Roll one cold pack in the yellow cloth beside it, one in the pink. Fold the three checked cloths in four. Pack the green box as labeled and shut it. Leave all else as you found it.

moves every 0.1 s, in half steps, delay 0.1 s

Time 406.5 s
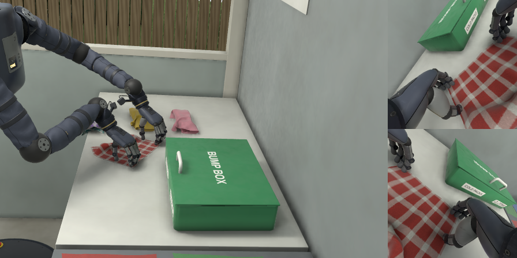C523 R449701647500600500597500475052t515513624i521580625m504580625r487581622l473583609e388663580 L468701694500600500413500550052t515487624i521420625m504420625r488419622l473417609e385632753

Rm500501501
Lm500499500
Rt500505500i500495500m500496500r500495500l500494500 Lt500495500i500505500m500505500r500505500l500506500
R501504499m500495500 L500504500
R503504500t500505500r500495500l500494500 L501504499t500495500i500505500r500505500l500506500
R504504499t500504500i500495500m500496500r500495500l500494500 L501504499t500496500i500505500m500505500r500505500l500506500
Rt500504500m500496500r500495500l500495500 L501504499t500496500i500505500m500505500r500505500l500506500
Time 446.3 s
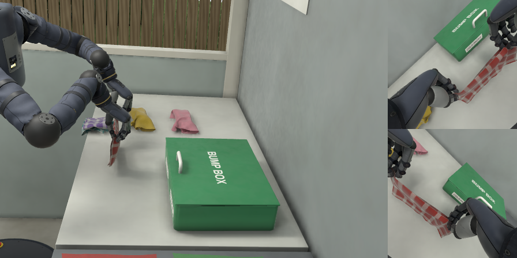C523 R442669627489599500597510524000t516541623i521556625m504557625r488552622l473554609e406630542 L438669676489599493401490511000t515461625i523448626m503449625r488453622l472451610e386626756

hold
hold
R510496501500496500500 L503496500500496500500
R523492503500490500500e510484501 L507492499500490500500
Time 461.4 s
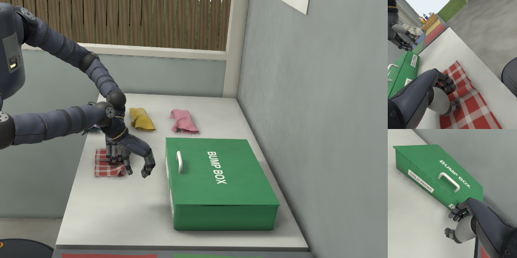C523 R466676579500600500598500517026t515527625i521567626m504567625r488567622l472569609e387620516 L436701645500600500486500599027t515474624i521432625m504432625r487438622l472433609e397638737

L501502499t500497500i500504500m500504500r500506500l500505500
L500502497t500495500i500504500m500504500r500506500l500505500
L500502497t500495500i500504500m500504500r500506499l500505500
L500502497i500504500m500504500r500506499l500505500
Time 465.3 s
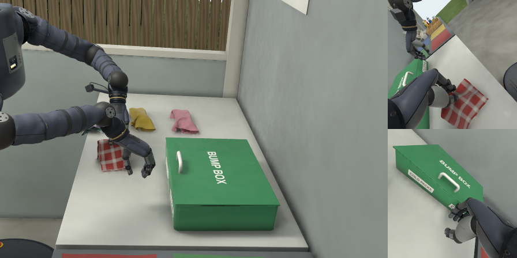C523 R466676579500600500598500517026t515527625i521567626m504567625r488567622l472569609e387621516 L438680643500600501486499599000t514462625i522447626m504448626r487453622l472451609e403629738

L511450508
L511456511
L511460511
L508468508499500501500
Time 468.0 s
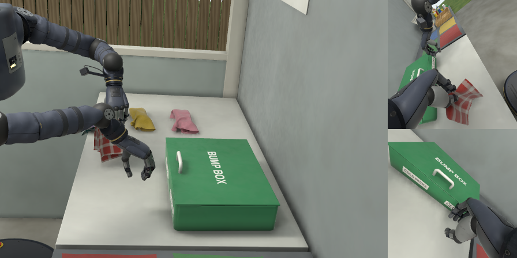C523 R467674572500600500599500516026t515527625i521567626m504567625r488567622l472569609e384619514 L435665640496600506467493594000t514462625i522448626m504448626r487453622l472451609e407623737

R503492466500502500500 L467502465510468504500
R501492467 L466502463510468504500e523504455
R501492467500502500500 L467502462508468503500e523504449
R503492469 L467502462508468503500
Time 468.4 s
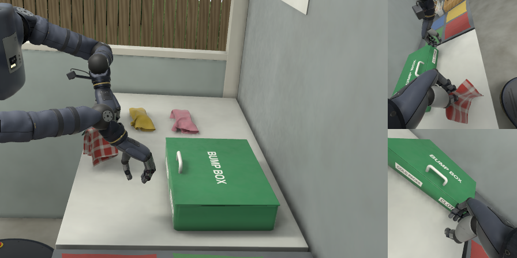C523 R468672565500600500599500515026t515527625i521567626m504567625r488567622l472569609e381616511 L428665632491599512446485583000t514462625i522448626m504447626r487453622l472451609e411625728

R503492469500502500500 L467504462508468506500
R503492469 L467504462507468507500
R503492472500502500500 L467504459507468507500
R503492472500504500500 L466504455506468506500
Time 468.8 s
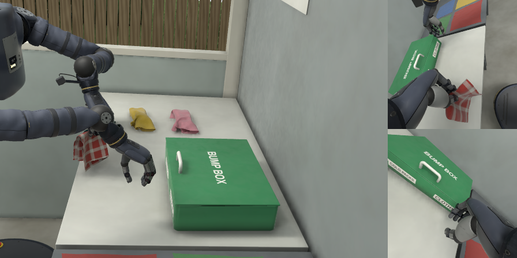C523 R468671558500600500599500514026t515527625i521567626m504567625r488567622l472569609e378614509 L420666623483597514427478564000t514462625i522448626m504447626r487453622l472451609e416628712

R501492470 L465506453504468507500
R501492470500502500500 L465508451503468508500
R503490472500502500500 L463508449504468507500
R503492472500502500500 L465510451504468507500e500504426
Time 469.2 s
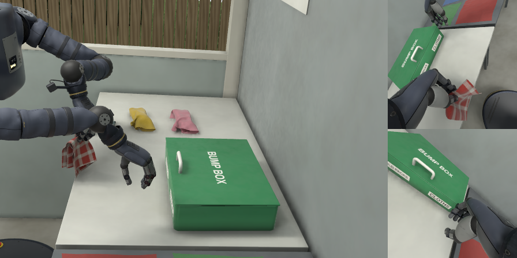C523 R469669552500600500599500512026t515527625i521567626m504567625r488567622l472569609e376612508 L414668614475596512416472547000t513462625i522448626m504447626r487453622l472451609e416631701

R501494473500502500500 L466510452504470507500e507486436
R500494477500502500500 L469510458504470507500e508478441
R500494480500504500500 L472512463504468507500e504480445
R501496484 L476514470503466508500e501484456
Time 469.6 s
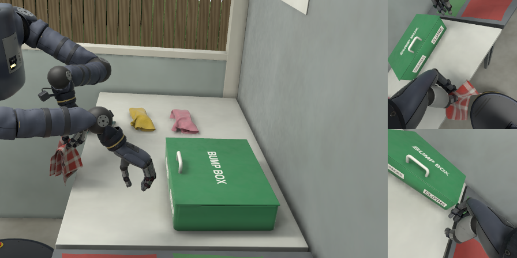C523 R469668547500600500599500510026t515527625i521567626m504567625r488567622l472569609e374611506 L406670604468594509409467526000t513462625i522448626m504447626r487453622l472451609e417629686

R501498487500502500500 L480516477501468507500e500486463
R500498492 L484520484501476507500e496500476
R500498494 L486526489501484507500e490514484
R501500496 L486534492500488506500e487522490
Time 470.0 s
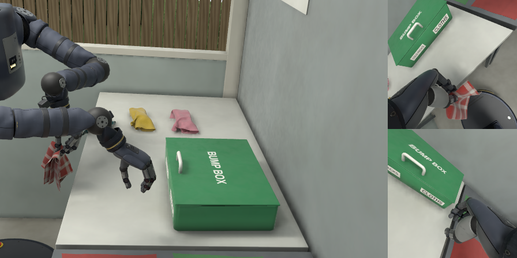C523 R469667544500600500600500509026t515527625i521567626m504567625r488567622l472569609e373610506 L402674599462592503408461507000t513462625i522448626m504447626r487453622l472451609e417627678

R501500496 L489540494500488506500e487524496
L493544496500488506500e484528499
L494542497500490506500e480534500
R500500500 L494536500500492503500e483530503
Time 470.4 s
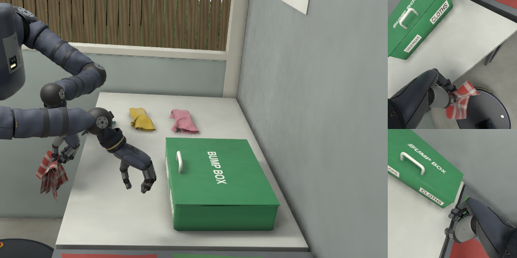C523 R470667543500600500600500509026t515527625i521567626m504567625r488567622l472569609e373610506 L400682597458591499409458498000t513462625i522448626m504447626r487453622l472451609e414632677

L499526501499494501500e489520503
L500512500
hold
L500500500
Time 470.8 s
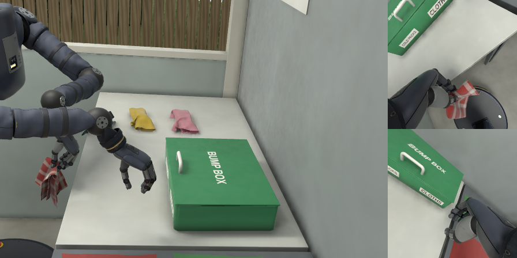C523 R470667543500600500600500509026t515527625i521567626m504567625r488567622l472569609e373610506 L399687597456590498410456496000t513462625i522448626m504447626r487453622l472451609e411637677

hold
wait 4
L503502500501500501500
L507506501500500503500
L513510501500500503500
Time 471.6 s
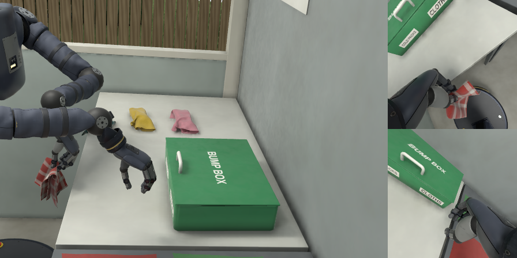C523 R470667543500600500600500509026t515527625i521567626m504567625r488567622l472569609e373610506 L400687597456590498410456496000t513462625i522448626m504447626r487453622l472451609e411637677

L520514503500500506500
L523516503500500506500
L525518503500500506500
L527518501500500506500
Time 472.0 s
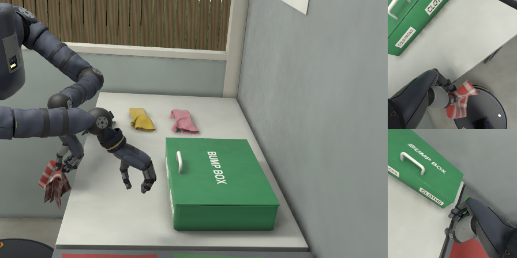C523 R470667543500600500600500509026t515527625i521567626m504567625r488567622l472569609e373610506 L403690598453588498412453496000t513462625i522448626m504447626r487453622l472451609e411638679

L528516503497500506500
L533516504499500507500
L535516504499500507500
L537516503500500506500
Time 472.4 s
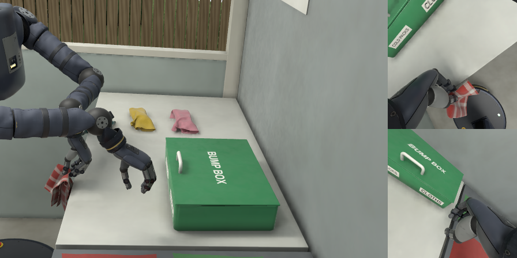C523 R470667543500600500600500509026t515527625i521567626m504567625r488567622l472569609e373610506 L409694598449586498414449496000t513462625i522448626m504447626r487453622l472451609e411638680

L540514503500498506500
L540512503499498507500
L538512504500500508500
L535510504500500508500
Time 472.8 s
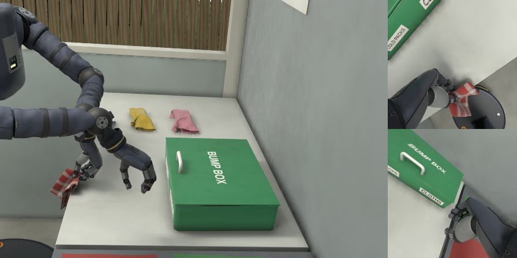C523 R470667543500600500600500509026t515527625i521567626m504567625r488567622l472569609e373610506 L417697599444583497417444496000t513462625i522448626m504447626r487453622l472451609e411638680

L534508503499500507500
L531508503500500506500
L530506501500500506500
L528504503499500504500e506490489
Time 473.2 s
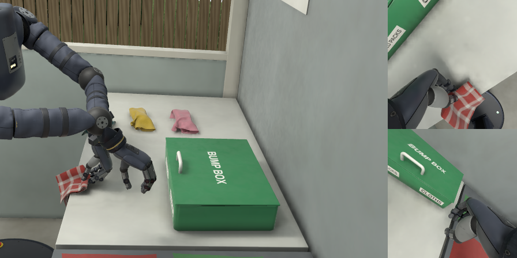C523 R470667543500600500600500509026t515527625i521567626m504567625r488567622l472569609e373610506 L424699600439580497421439496000t513462625i522448626m504447626r487453622l472451609e412637678

L525504503499500504500e506488492
L520504503499500504500
L513502501500500503500
hold
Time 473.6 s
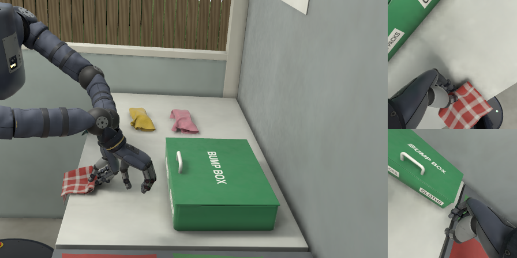C523 R470667543500600500600500509026t515527625i521567626m504567625r488567622l472569609e373610506 L430700600436577497423436497000t513462625i522448626m504447626r487453622l472451609e412635676

hold
hold
hold
hold
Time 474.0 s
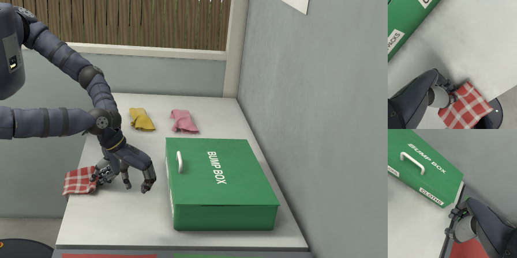C523 R470667543500600500600500509026t515527625i521567626m504567625r488567622l472569609e373610506 L430700600436577497423436496000t513462625i522448626m504447626r487453622l472451609e412635676

hold
hold
hold
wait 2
L500498500500500503500
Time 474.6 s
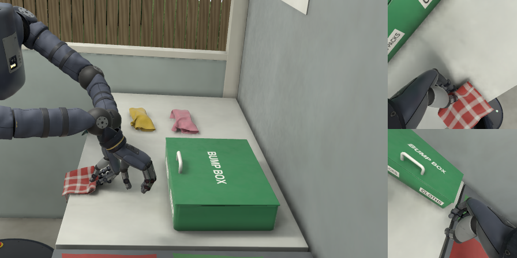C523 R470667543500600500600500509026t515527625i521567626m504567625r488567622l472569609e373610506 L430700600436577497423436496000t513462625i522448626m504447626r487453622l472451609e412635676

Lt504476491i498514495l500499500
L500498500500500500500t503485494i499506497m500501498r500494501l499494501
Lt503501498i499493499m500492499r500489500l499486501
L501500501t502511499i500484501m500486499r500481500l500480500
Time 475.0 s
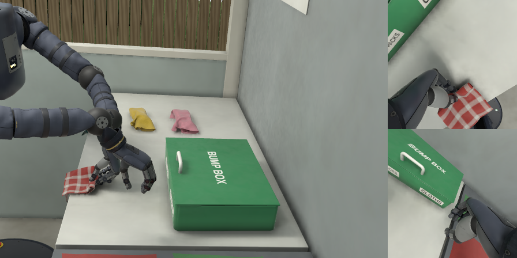C523 R470667543500600500600500509026t515527625i521567626m504567625r488567622l472569609e373610506 L430699600436577497424436496000t513463625i521449626m504446626r487450622l472448610e412635676

Lt502513499i500482500m500486500l501483500
Li500487499l501492499
L500500500t500505500i500495499m500493501r500495500l501497499
Lm500493501
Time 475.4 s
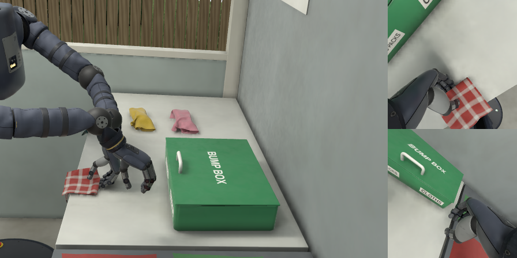C523 R469667543500600500600500509026t515527625i521567626m504567625r488567622l472569609e373610506 L430699600436577497423436496025t515474624i521432625m504436624r487433622l472430610e412635676

Li500501500
Lt500499500i500501500m500493502
R500500500 L501502501m500492502
L501500501
Lm500492502
Lm500493502
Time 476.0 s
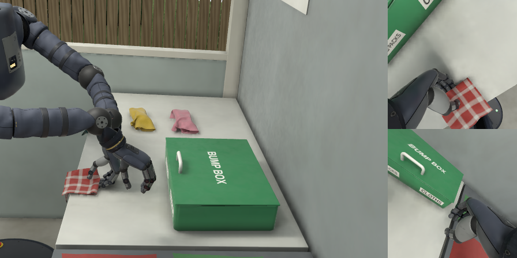C523 R469667543500600500600500509026t515527625i521567626m504567625r488567622l472569609e373610506 L430699600436577497423436496026t515474624i521432625m504433624r487431622l473430609e412634676

L501500501m500494502
Lm500494502
L504502501
L504502501500500497500
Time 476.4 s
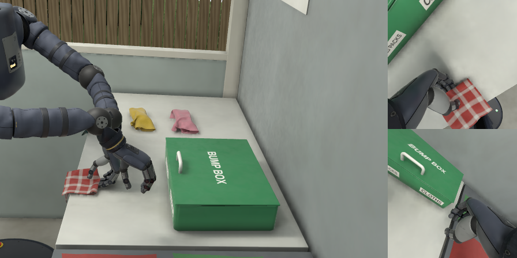C523 R469667543500600500600500509026t515527625i521567626m504567625r488567622l472569609e373610506 L431698600436577497423436496028t515474624i521432625m504431626r487431622l473430609e413634676

L507502501
L511502503501500493500m500497501
L517502503500500489500
L520502503500500489500m500498500
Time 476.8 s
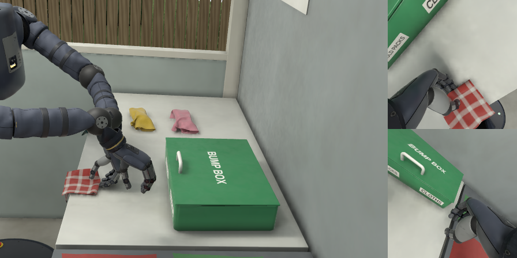C523 R469667543500600500600500509026t515527625i521567626m504567625r488567622l472569609e373610506 L433698600439580497421439496028t515474624i521432625m504429626r487431622l473430609e413634676

L523500503500500489500m500499500
L523496503500500486500m499500500
L523492503500500486500m499501500
L521486501500500486500m500503499
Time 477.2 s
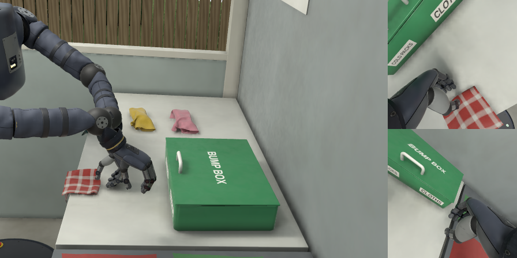C523 R470667543500600500600500509026t515527625i521567626m504567625r488567622l472569609e373610506 L438698601447585497415447496029t515474624i521432625m504429626r487431622l473430609e414633676

L518480504501500487500
L513468507500500489500m501502499
L511458508500500489500
L510454510501500490500m500501500
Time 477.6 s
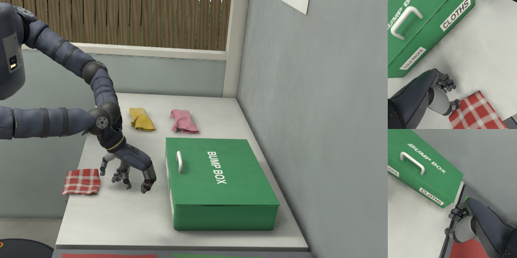C523 R470667543500600500600500509026t515527625i521567626m504567625r488567622l472569609e373610506 L442693602455589498411455496027t515474624i521432625m504431625r487431622l473430609e415631678

L508454514501502490500e516474521
L507454521500506492500
L507456527500510494500
L506462531500512494500
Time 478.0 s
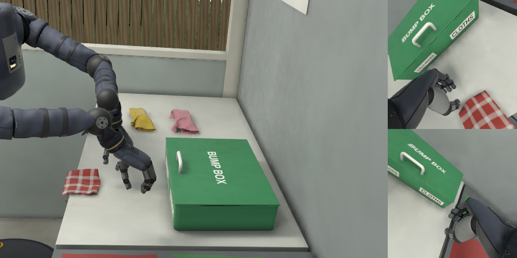C523 R470667543500600500600500509026t515527625i521567626m504567625r488567622l472569609e373610506 L444683605462592499408462498027t515474624i521432625m504432625r487431622l473430609e418626683

L504466533500510494500
L503472528500508494500
L501480521
L500492511
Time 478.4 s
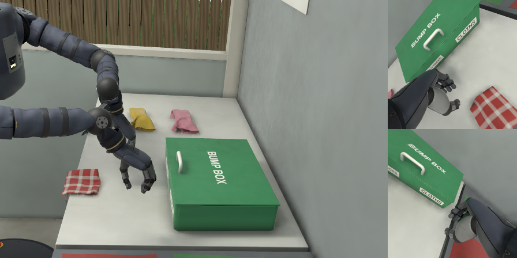C523 R470667543500600500600500509026t515527625i521567626m504567625r488567622l472569609e373610506 L445677612466594502406466505027t515474624i521432625m504432625r487431622l473430609e420623691

L500498503500502500500
L500500500
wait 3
L500500503
L504500507499498499500
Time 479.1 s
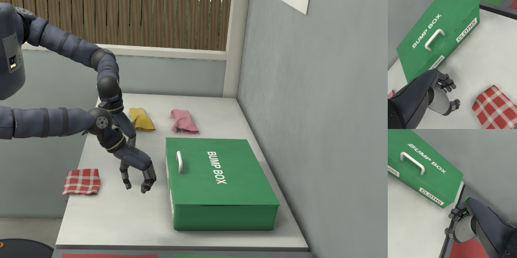C523 R470667543500600500600500509026t515527625i521567626m504567625r488567622l472569609e373610506 L445676612466594502406466506027t515474624i521432625m504432625r487431622l473430609e420622693

L513498518493496496500e494514525
L523496531489494492500e489526542
L531494548486490489500e480538557
L541490566484488484500e472544571
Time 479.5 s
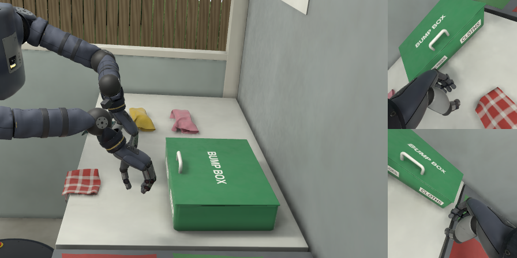C523 R470667543500600500600500509026t515527625i521567626m504567625r488567622l472569609e373610506 L448676616469595497405469505027t515474624i521432625m504432625r487431622l473430609e419625698

L550486589483484477500e460548588
L555480612486478472500e448550598
L558472637490474465500e436546603
L554462661496472459500e425538609
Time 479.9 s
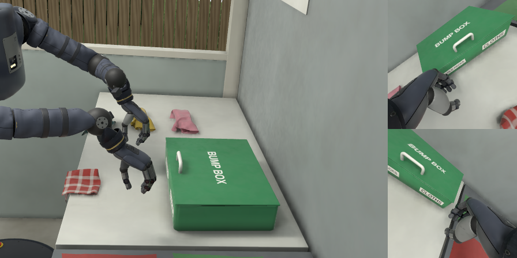C523 R470667543500600500600500509026t515527625i521567626m504567625r488567622l472569609e373610506 L458673633485597483401484496027t515474624i521432625m504432625r487431622l473430609e411635715

L545452681503472455500e415528610
L533438691510470453500e408516606
L517424692517470452500e407504599
L500410684524474450500e408490592
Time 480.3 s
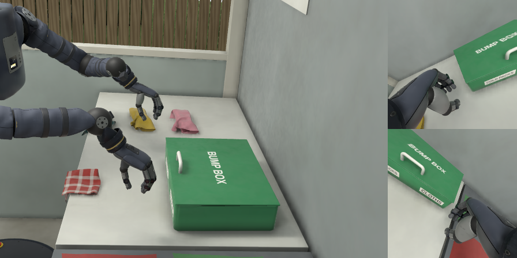C523 R470667543500600500600500509026t515527625i521567626m504567625r488567622l472569609e373610506 L470662670520597484404516475027t515474624i521432625m504432625r487431622l473430609e394641738

L486400664528478452500e412480582
L475394639531480455500e422472569
L468396612531484460500e432468557
L468406583528488466500e445468544
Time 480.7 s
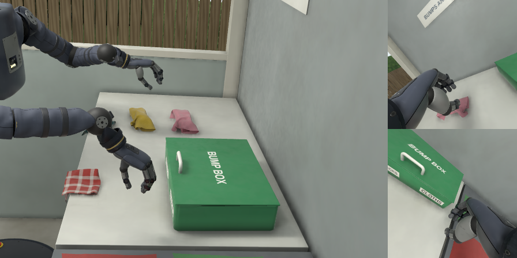C523 R469667543500600500600500509026t515527625i521567626m504567625r488567622l472569609e373610506 L468641706553584508421552467027t515474624i521432625m504432625r487431622l473430609e375637756

L470422558524492473500e458472534
L477444537520494480500e472478523
L489466520511496489500e486486514
L496486507504498496500e494496506
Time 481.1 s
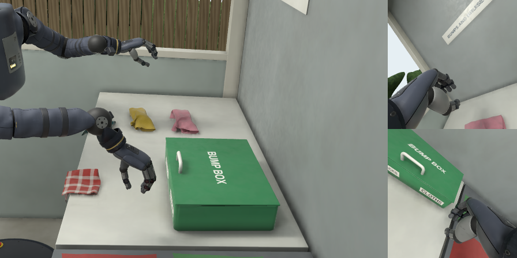C523 R469667543500600500600500509026t515527625i521567626m504567625r488567622l472569609e373610506 L463624721568569526436573474027t515474624i521432625m504432625r487431622l473430609e365630764

L499498501501500499500
hold
L500500500
R499500501t500498500i500502500m500502500r500503500l500503500
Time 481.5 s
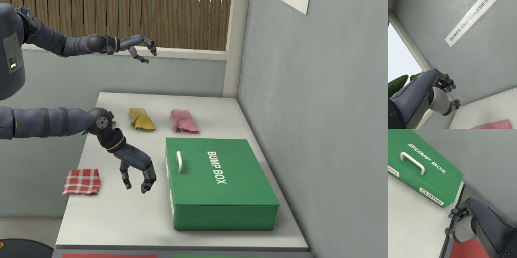C523 R470667543500600500600500509026t515527625i521567626m504567625r488567622l472569609e373610506 L462622722569567527438574475027t515474624i521432625m504432625r487431622l473430609e365630764

R499500513t500489500i500511500m500510500r500511500l500511500
R497498525500498497500
R497494545500496497500
R494494562500494497500
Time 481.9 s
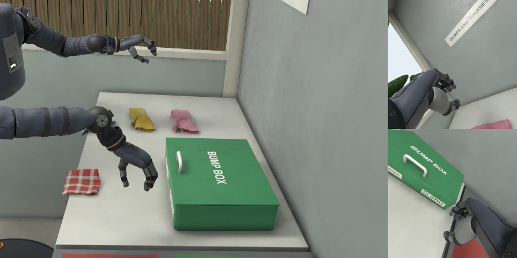C523 R469667547501600500600499510044t515517625i521576626m504576626r488577622l472579609e374611506 L462622722569567527438574475027t515474624i521432625m504432625r487431622l473430609e365630764

R494492574501494496500
R493492578501494496500e524508513
R493492581501494496500e527508516
R493492583501492496500
